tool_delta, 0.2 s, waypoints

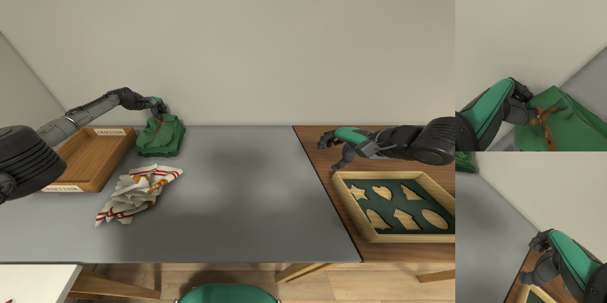R 310 335 323, -3 98 18, -17 -18 97, 60, tips 15 9 125, 21 84 125, 4 85 125, -12 85 121, -27 83 111. L -309 387 631, 7 97 23, -19 24 -95, 10, tips 16 -35 124, 21 -61 125, 4 -60 126, -13 -60 122, -27 -61 109. Base. Head 0 36. Camera 482, 0 70 71, 100 0 0

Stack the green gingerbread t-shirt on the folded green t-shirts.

R500500500500500500499t500500500i500500500m500499500r500500500l500503498 L500497501509500498510t498507501i500498500m500498500r500498500l500497500
